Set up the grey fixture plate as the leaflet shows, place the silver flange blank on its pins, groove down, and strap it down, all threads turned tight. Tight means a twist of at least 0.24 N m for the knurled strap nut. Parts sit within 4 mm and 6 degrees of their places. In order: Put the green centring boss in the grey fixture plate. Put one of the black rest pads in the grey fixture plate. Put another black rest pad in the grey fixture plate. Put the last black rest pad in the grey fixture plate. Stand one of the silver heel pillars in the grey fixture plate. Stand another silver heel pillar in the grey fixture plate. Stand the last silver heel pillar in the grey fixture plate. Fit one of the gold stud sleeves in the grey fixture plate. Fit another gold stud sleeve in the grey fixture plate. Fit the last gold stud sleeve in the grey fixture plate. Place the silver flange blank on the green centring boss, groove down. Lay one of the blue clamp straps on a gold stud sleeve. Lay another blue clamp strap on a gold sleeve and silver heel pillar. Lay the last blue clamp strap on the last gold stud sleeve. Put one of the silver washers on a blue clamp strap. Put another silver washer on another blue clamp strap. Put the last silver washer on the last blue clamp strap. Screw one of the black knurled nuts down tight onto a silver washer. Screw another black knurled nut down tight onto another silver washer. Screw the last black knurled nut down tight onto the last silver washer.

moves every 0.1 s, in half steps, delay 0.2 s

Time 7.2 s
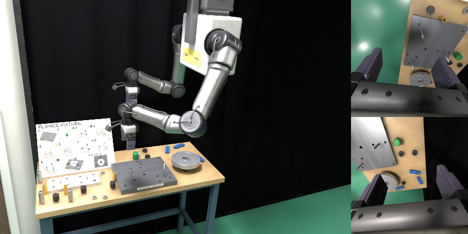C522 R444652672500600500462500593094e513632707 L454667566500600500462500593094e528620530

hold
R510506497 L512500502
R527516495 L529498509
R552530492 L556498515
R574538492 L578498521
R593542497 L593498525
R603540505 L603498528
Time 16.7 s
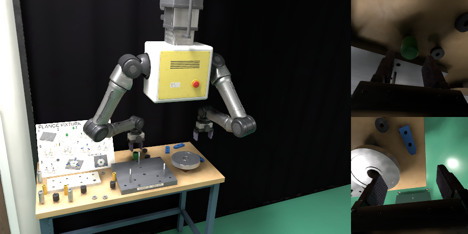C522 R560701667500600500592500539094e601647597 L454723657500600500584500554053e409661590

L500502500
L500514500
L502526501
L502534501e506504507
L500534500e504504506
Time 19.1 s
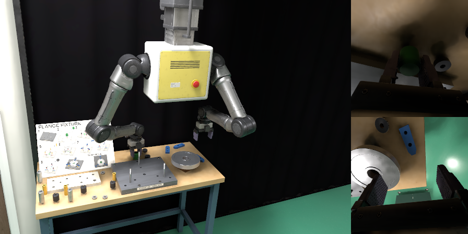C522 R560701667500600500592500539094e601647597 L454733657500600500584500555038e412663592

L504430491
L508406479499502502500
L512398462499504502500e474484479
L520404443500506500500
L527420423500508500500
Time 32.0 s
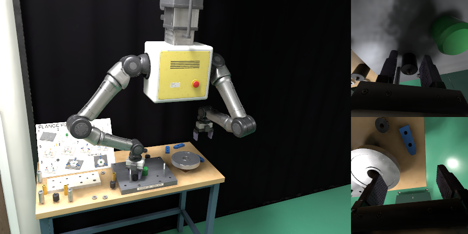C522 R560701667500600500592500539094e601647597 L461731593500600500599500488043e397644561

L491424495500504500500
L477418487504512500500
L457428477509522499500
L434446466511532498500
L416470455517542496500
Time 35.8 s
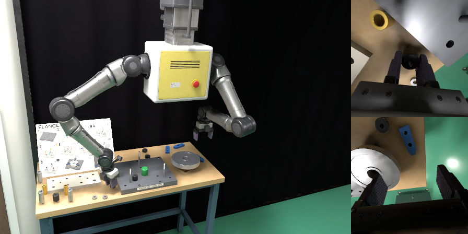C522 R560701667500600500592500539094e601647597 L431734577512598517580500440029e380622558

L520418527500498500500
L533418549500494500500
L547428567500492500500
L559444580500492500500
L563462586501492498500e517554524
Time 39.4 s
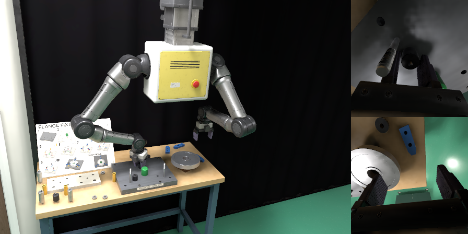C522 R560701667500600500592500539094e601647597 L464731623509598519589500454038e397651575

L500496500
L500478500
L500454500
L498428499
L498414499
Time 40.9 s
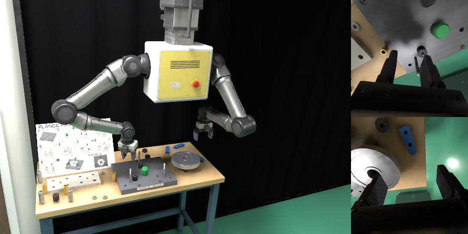C522 R560701667500600500592500539094e601647597 L448705597504599516596501473044e381626560

L395504432494476500500
L394504436494474500500
L390504441494474500500
L389506443494476500500
L388508445494476500500
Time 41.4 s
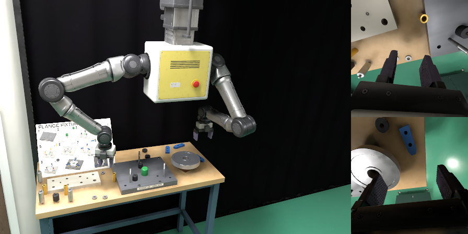C522 R560701667500600500592500539094e601647597 L421706578500599511600500497044e370600558

L388510445494474500500
L391514443494474500500
L392518440494476500500
L396524437494476500500
L402530437494476500500
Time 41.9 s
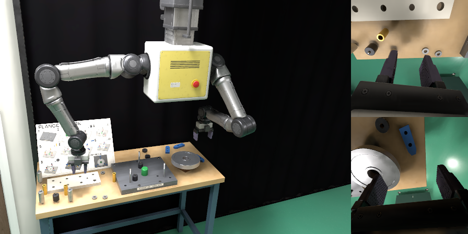C522 R559701667500600500592500539094e601647597 L391709563499600505598500520044e365586562

L424538447494480498500
L445542460496484499500
L460544470498488499500
L476544480
L489536489499496502500
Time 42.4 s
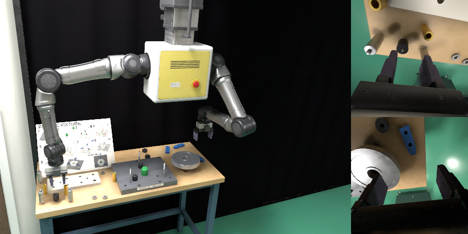C522 R560701667500600500592500539094e601647597 L370719549500600501593500537044e367590560

L496520499499498502500
L497504501
hold
hold
L500516500
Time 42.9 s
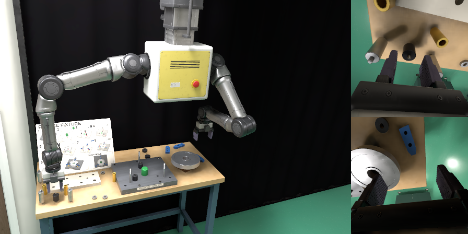C522 R560701667500600500592500539094e601647597 L368725547500600500592500539044e369597557

L500530500
L502538501
L501538503e524536477
L499532502e533532465
L500520496e531522463
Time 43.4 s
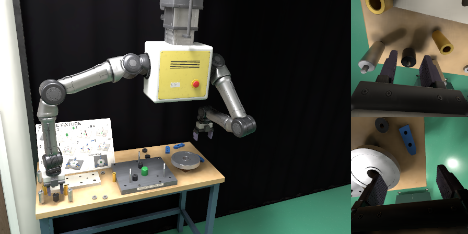C522 R560701667500600500592500539094e601647597 L368731548500600500592500539044e372602556

L498508495e520510476
hold
hold
hold
L500500500500500500460
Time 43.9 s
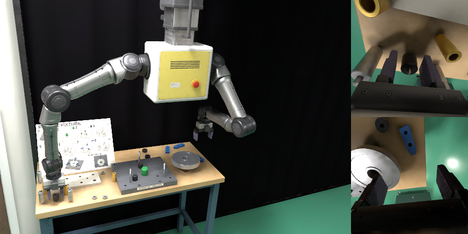C522 R560701667500600500592500539094e601647597 L368735547500600500592500539044e378607549

L499500502500500500460
L500500500500500500460
hold
L500500500500500500463
hold
hold
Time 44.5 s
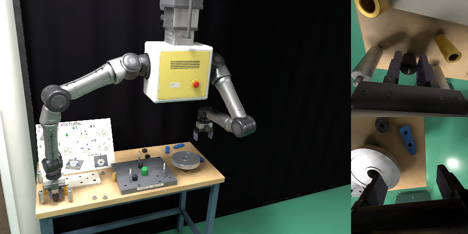C522 R560701667500600500592500539094e601647597 L368735547500600500592500539029e378607549

L500498500
L502494501
L502478501
L501460503e464458531
Re500496500 L506440507500500500500e455442545
L516428508500498500500
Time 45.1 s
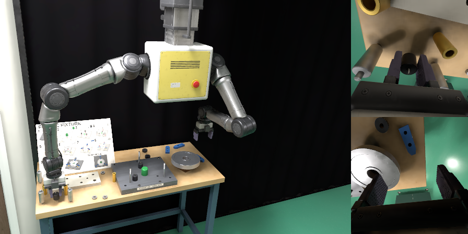C522 R560701667500600500592500539094e601647597 L368732547500600500592500539029e376605550

L532424512498496499500
L555422523498494499500
L579430534501490498500
L596448539501488498500
L607468539500488500500
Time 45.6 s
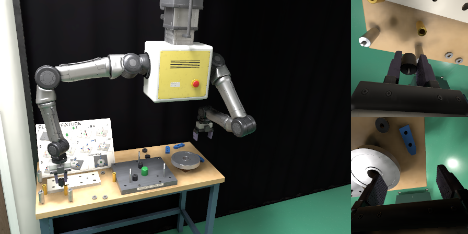C522 R559701667500600500592500539094e601646597 L377712552499600500591501542029e366587561

L612486538500486500500
L614496539501486498500
L615498535501488498500
L614500533500488500500
L615502531500486500500
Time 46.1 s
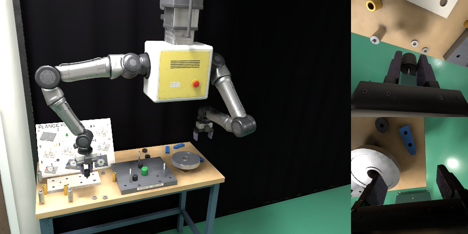C522 R560701667500600500592500539094e601646597 L406706562500600500585500553029e366587561

L617502530501486498500
L617502530501486498500
L616504532500486500500
L615506535500488500500
L612506538500488500500
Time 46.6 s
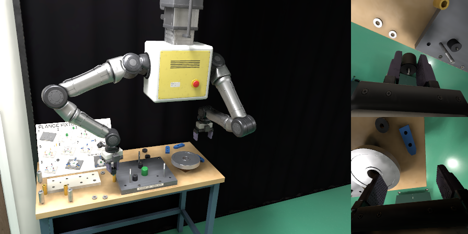C522 R559701667500600500592500539094e601646597 L437707570500600500578500563029e375606552

L610506544500486500500
L607508550500486500500
L605512557500488500500
L597516565501488498500e599592510
L589520575501488498500e598588524
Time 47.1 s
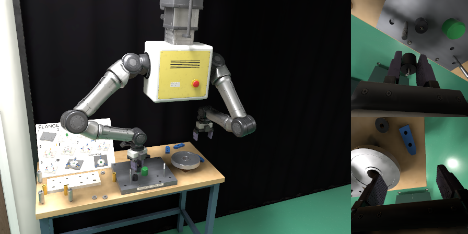C522 R560701667500600500592500539094e601646597 L467709582500600500569500572029e397632545

L577526579500488500500e592578535
L565532576500490500500e581562541
L547538563500492500500e560546538
L524538537e535528526
L508530514501498498500e512512513
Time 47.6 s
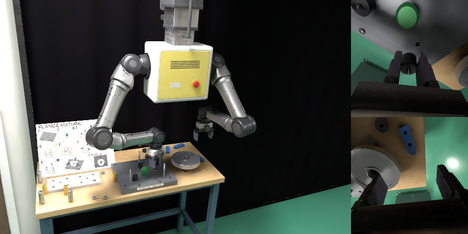C522 R560701667500600500592500539094e601647597 L488716602500600500562500579029e422653552

L499514502
L500502500
hold
hold
L500510500499500502500
L500522500
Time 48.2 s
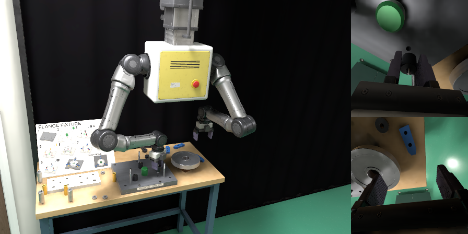C522 R560701667500600500592500539094e601647597 L490722605501600500560500580029e427657556

L500522500
L498518499
L498516499
L500516500
L500518500
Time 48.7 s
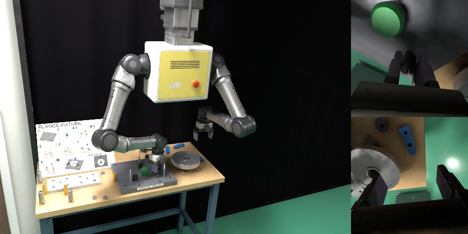C522 R560701667500600500592500539094e601647597 L490727605500600500560500580029e428658556

L500518500
L500510500
hold
L502500501
hold
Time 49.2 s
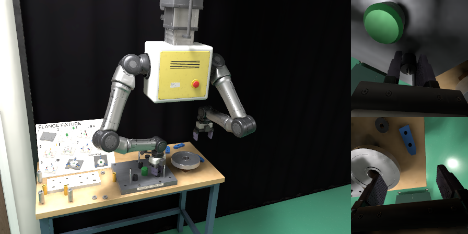C522 R560701667500600500592500539094e601647597 L490731605500600500560500580029e429659557

L500500500500500500510
hold
hold
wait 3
L500496500
L500478500
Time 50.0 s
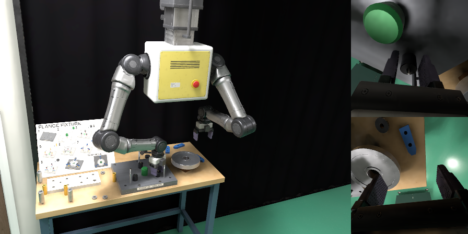C522 R560701667500600500592500539094e601647597 L490731605500600500560501580039e429659557

L499458502e489494496
L488450504e480494497
L472452513500502500500e470492499
L441458525500506500500e450486507
L412466533500508500500e426476515
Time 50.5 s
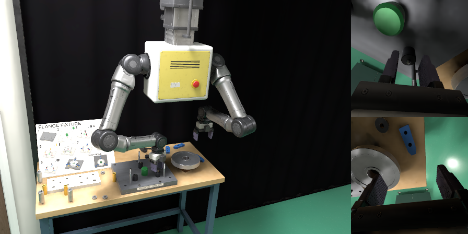C522 R560701667500600500592500539094e601647597 L489723605500600500560500580039e427658556

L390474531500510500500e406466516
L381478519500512500500e397452512
L379482499499514502500e394434502
L380486482500514500500e397416495
L387490459500514500500e402400488
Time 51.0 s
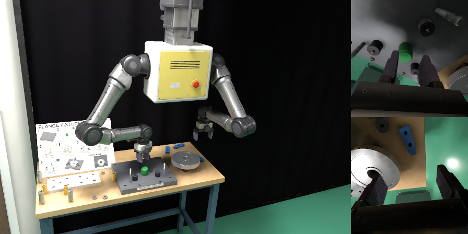C522 R560701667500600500592500539094e601647597 L466714612500600500567500575039e406650559

L392492440500516500500
L403494424500516500500
L410494416500514500500
L417496408500514500500
L419498403500514500500
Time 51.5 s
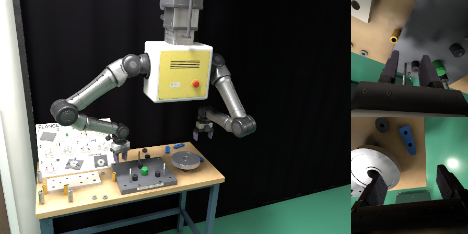C522 R559701667500600500592500539094e601647597 L436711600500600500576500565039e381623556

L424500401500514500500
L424500401500514500500
L422500402500514500500
L418502407500516500500
L414504411500516500500
